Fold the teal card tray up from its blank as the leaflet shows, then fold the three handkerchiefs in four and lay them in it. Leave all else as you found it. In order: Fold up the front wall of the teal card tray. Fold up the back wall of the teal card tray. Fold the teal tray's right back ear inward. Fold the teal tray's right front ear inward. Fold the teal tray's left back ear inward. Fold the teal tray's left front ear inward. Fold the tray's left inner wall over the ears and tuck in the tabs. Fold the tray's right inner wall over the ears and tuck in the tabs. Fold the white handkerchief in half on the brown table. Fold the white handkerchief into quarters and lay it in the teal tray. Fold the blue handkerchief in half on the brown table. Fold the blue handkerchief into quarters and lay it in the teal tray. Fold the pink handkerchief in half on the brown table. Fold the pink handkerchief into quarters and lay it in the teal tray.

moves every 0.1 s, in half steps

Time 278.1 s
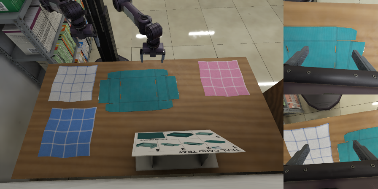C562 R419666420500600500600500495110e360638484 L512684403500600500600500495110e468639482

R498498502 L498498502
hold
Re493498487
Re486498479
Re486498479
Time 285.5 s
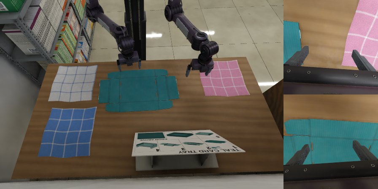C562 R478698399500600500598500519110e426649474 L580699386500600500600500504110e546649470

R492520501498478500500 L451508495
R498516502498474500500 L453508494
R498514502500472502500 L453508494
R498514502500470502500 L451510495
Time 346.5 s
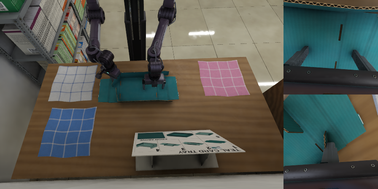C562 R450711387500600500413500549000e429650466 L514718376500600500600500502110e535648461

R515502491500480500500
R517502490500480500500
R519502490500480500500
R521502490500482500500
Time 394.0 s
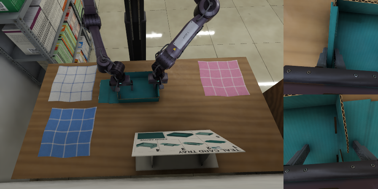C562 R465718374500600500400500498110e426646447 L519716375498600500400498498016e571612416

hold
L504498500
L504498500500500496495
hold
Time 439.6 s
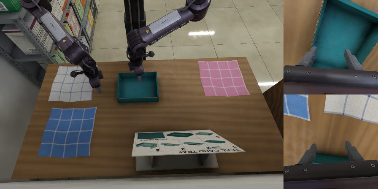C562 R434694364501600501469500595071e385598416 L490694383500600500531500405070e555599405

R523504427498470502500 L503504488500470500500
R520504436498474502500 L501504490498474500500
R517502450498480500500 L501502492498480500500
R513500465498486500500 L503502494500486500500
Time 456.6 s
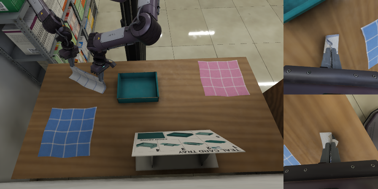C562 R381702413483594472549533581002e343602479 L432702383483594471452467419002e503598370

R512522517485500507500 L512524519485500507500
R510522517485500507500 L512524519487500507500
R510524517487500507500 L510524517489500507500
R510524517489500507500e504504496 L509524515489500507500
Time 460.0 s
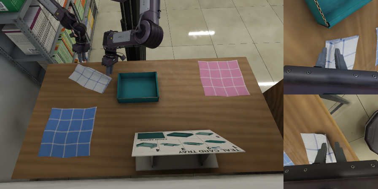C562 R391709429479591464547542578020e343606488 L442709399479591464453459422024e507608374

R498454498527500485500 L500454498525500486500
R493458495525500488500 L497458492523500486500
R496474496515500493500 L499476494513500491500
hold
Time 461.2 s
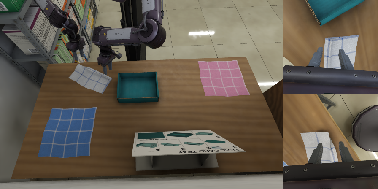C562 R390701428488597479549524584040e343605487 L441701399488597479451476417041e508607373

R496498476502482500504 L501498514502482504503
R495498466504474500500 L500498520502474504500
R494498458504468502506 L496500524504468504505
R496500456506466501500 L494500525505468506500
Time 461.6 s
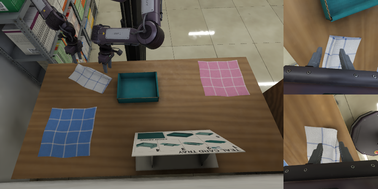C562 R389701421491598480532522592040e343604482 L441701403489597479468477408046e507611375

R498500458506466501508 L492500525503468506503e479516510
R502498460504468502500 L490500523504466504500
R504498461504468502500 L488500523504466504500
R507500463506466501500 L486500523505468506500
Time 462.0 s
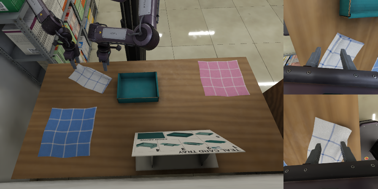C562 R389701412495598483508518598048e345603474 L438701408491598480493479402049e502615378

R507500463506466501505 L482500520505468506504e470506505
R509502465504466500500 L482502518505466506500e460494500
R511502465504466500500 L479502514503466506503e460490500
R513502467504468502500 L479502512504468504500e462490502
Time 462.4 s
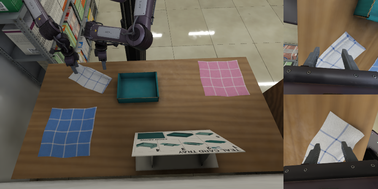C562 R390702403499599486481513597053e348602466 L434702411492598481519482403056e495615379

R515502470504468502505 L479504514504468504500e466494503
R515504472506466501500 L477504510505466506500e475502508
R516504474506466501500 L475504508505466506505
R516504476504466502500 L474506506505468506500
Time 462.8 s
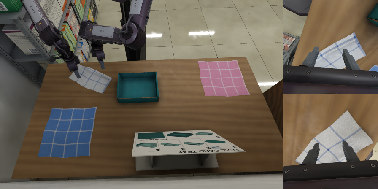C562 R393703397501600490457509590058e353601457 L428703413494598483544487411061e489616381

R516506478504468502504 L476506504505468506500
R518506480506468501500 L474506504505468506500
R518506482506466501503 L474506500502468504504
R517508484504466502500 L474508498502466504500
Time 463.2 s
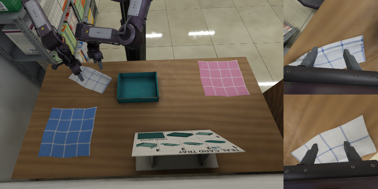C562 R396705392502600495435505576065e359601450 L422705414495599484565491424065e485619384

R517508486504468502500 L474510496505466506503
R517506488504468500500e533494465 L473508494505468506500
R517508490506468499504 L477508492505468506500
R515508493504470502500 L477508492503470506500
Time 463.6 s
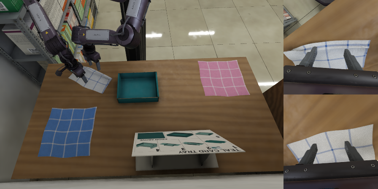C562 R400707389503600500418502557069e365600443 L416707412495599486582496443068e483621387

R512506495504474502500 L481506494502476504500
R508504499504480500500 L487504495502482504500
R506502499502486500500 L492504497502486504503
hold
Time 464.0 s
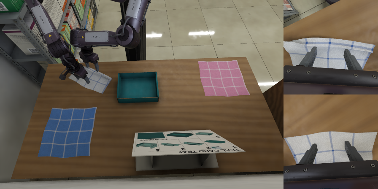C562 R402709388502600503410501543069e369599440 L413709411494599487590500457068e483623389

L500498500
Le494492497
hold
hold
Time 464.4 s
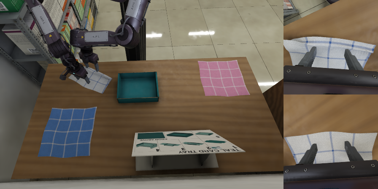C562 R402709387502600503410500543069e370599440 L413709411494599487590500457071e482622388

hold
R502510504 L502510502
R500520504 L502520502
R500524502 L500524504
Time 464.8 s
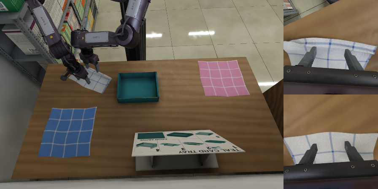C562 R402711388502600503410500543069e370601440 L413711411494599488590500457071e482622389

R500524502 L500524502
R500524504500500502500 L500522502
R500520504 L500520502
R502512504 L500512504
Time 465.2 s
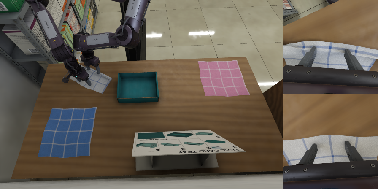C562 R401716388501600503410500543069e373604440 L412716411494599488590500457071e482624390

L502504502498500500497
L502500502498500500496
L500498502500500500509
hold
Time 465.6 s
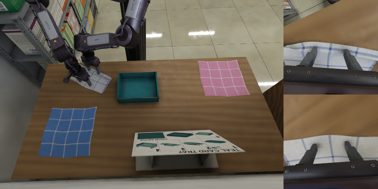C562 R402717388501600503410500543069e373604440 L412717411494599487590500457067e482624391

hold
hold
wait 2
R500500502 L502500502
L502502502
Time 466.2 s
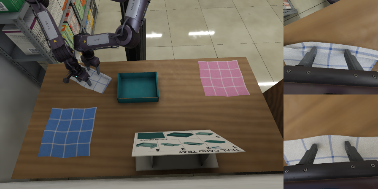C562 R401717388501600503410500543069e373604440 L412717411494599487590500457070e482624391

R502502502 L502504500
R502502502 L500506500
L500506502
R500500502 L500504502
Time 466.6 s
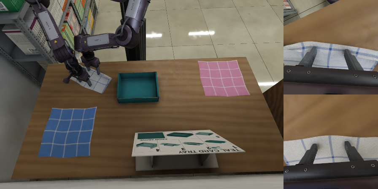C562 R402718388501600503410500543069e374604440 L412718411494599487590500457069e482624391

R500502502500500500492 L502504500500500500490
L502504500500500500490
L502504500500500498490
hold
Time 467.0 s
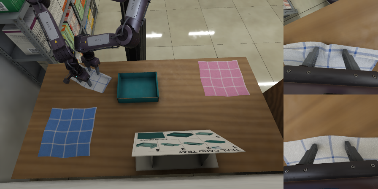C562 R402718388501600503410500543069e374605440 L412718411494599487590500457060e482624391

R500502502
hold
R500502502
hold
R500502502500500500490 L502506500500500500490
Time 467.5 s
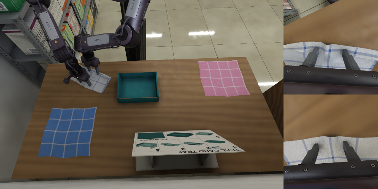C562 R402718388501600503410500543061e374605440 L412718411494599488590500457059e482624391

L502506500500500500490
L504504500498500498490
R500504502
hold
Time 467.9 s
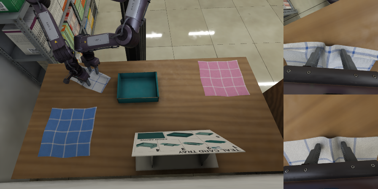C562 R402718388501600503410500543051e374605440 L412718411494599487590500457050e482624391

L504506500500500500503
R500502502500500500490 L504506500500500500492
R500502502500500500490 L504504502500500498490
R500502502500500500490 L504504502500500498490
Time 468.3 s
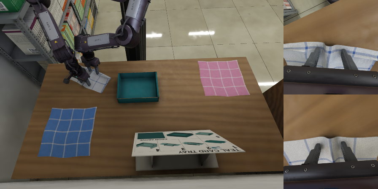C562 R402718388502600503410500543051e374605440 L412718411494599487590500457052e482624391

L502506500
R500504504
hold
R500502504500500500491 L504504500498500500490
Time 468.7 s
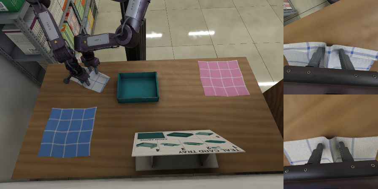C562 R402718388501600503410500543041e374605440 L412718411494599488590500457042e482624391

L504504500498500500490
R500504502 L504506500500500498490
hold
hold
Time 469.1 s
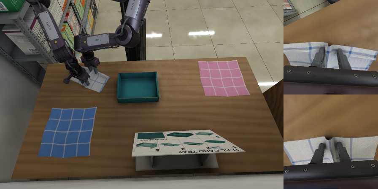C562 R402718388502600503410500543033e374605440 L412718411494599488590500457033e482624391

R500502502
R500502502500500502492 L506504499500500500492
hold
R500504502500500500492 L504506500
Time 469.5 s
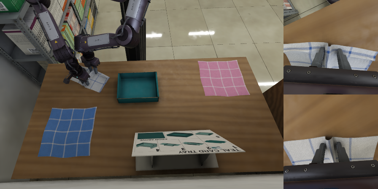C562 R402718388501600503410500543025e374605440 L412718411494599488590501457032e482624391

hold
R500502504
hold
R500504502500500500490 L504504500498500498490
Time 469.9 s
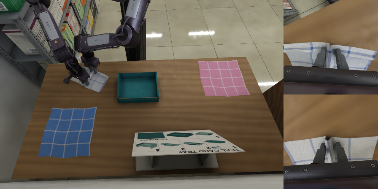C562 R402718388501600503410500543018e374605440 L412718411494599488590500457018e482624391

R500504502500500500490 L504504500498500498490
L502506502500500500500
hold
R500504504500500500493 L502506502500500500492
L502506502500500500492
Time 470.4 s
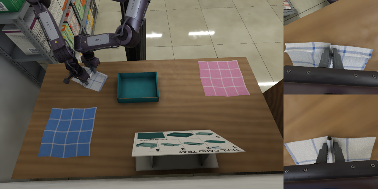C562 R402718388501600503410500543015e374605440 L412718411494599487590500457009e482624391

L504504500500500500504
hold
R500504502500500500495 L504506500500500500495
R500502502500500500495
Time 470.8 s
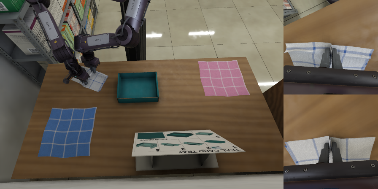C562 R401718388501600503410500543003e374604440 L412718411494599487590500457005e482624391

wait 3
R502504504
hold
L502504502
hold
hold
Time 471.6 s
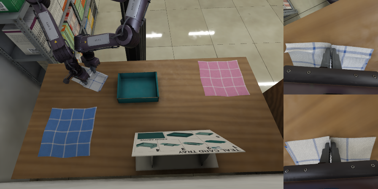C562 R402718388501600503410500543003e374605440 L412718411494599487590500457003e482624391

L502506500
hold
hold
L504504500
hold
L502506502
hold
hold
hold
hold
L502504500
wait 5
L502506502
hold
hold
hold
L502504500
hold
hold
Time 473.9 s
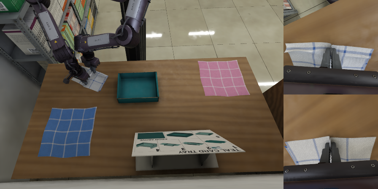C562 R402718388501600503410500543003e374605440 L412718411494599487590500457003e482625391

hold
hold
hold
L502506502
hold
hold
hold
L502504500
hold
hold
hold
hold
L502506502
hold
hold
hold
L502504500
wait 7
L502506502
Le514522517
